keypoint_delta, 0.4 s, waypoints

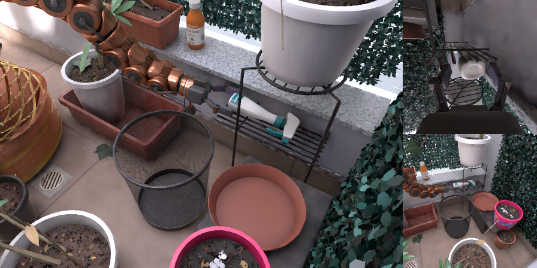R 87 627 668, 94 17 -30, 29 6 95, 78. Camera 919, -1 75 66, 100 1 0

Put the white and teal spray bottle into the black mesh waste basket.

R529505498492497489502497485
